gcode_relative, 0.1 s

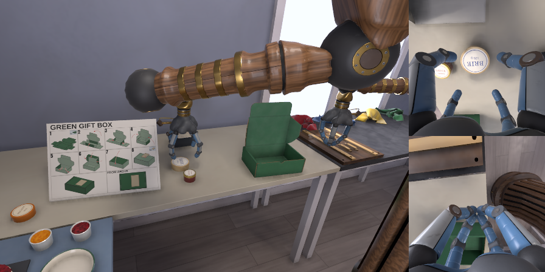R 481 -284 141, 0 0 -100, -62 78 0, 6, tips 0 -13 179, 13 0 179, 0 13 179, -13 0 179. L 687 407 93, 0 0 -100, 80 59 0, 127, tips 0 73 179, 73 0 179, 0 -73 179, -73 0 179. Base. Camera -239 662 632, 84 -32 -44, -34 -94 4

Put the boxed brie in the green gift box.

T1 G91 G1 X0.0 Y0.0 Z0.0 A0.0 B0.0 C0.0 S3.8
T2 G91 G1 X0.3 Y4.9 Z-12.2 A0.0 B0.0 C0.0 S117.5
T2 M100 (index) -1.1 0.0 0.0
T2 M100 (middle) 0.0 1.1 0.0
T2 M100 (ring) 1.1 0.0 0.0
